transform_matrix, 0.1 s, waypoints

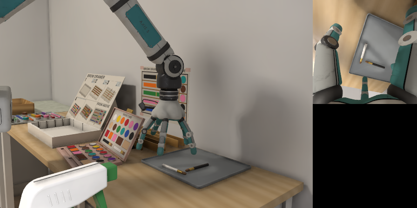R 605 -37 80, 0 0 -100, 94 -35 0, 158, tips 0 -90 146, 113 -36 129, 52 72 147, -53 72 147, -113 -37 129. Base. Camera 178 -809 347, 44 88 -15, 90 -44 2
matrix: 0.354 0.935 -0.004 0.605 0.935 -0.354 -0.002 -0.037 -0.004 -0.003 -1.000 0.080; gripper: 0.158; thumb: 0.000 -0.090 0.146; index: 0.113 -0.036 0.129; middle: 0.052 0.072 0.147; ring: -0.053 0.072 0.147; little: -0.113 -0.037 0.129
base: 0.000 0.000 0.000

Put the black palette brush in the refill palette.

matrix: 0.458 0.889 -0.003 0.612 0.889 -0.458 0.005 -0.042 0.003 -0.005 -1.000 0.073; gripper: 0.140; thumb: 0.000 -0.076 0.146; index: 0.112 -0.036 0.129; middle: 0.045 0.063 0.147; ring: -0.046 0.063 0.147
base: 0.001 0.000 0.000
